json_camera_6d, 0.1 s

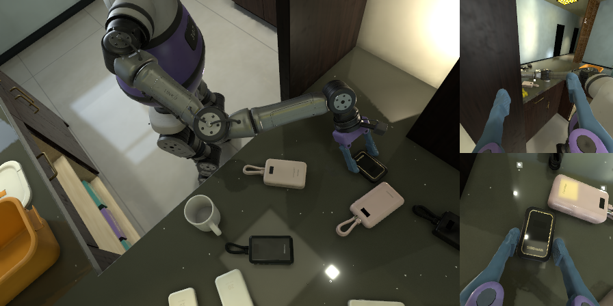R 370 16 827, 49 74 46, -78 61 -14, 59. L 8 -660 797, 0 92 -38, -99 -4 -10, 100. Camera 824, -18 -44 -88
{"right": {"position": [0.370, 0.016, 0.827], "rotation": [0.382, 0.285, -0.879, -0.782, 0.607, -0.143], "gripper": 0.059}, "left": {"position": [0.008, -0.660, 0.797], "rotation": [0.106, -0.383, -0.918, -0.994, -0.038, -0.099], "gripper": 0.100}}

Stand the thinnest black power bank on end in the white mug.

{"right": {"position": [0.368, 0.012, 0.818], "rotation": [0.383, 0.285, -0.879, -0.782, 0.607, -0.143], "gripper": 0.048}, "left": {"position": [0.008, -0.660, 0.797], "rotation": [0.106, -0.383, -0.918, -0.994, -0.038, -0.099], "gripper": 0.100}}
